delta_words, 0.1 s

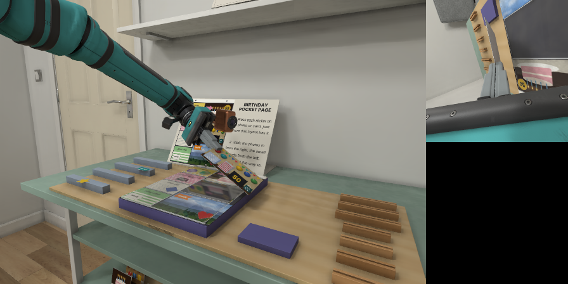R 10 147 680, 55 53 -64, -45 84 31, 0. Camera 288, 0 19 98, 100 0 0

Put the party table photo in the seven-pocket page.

R left 25 down 15 away 5 tipnear 2 tipleft 2
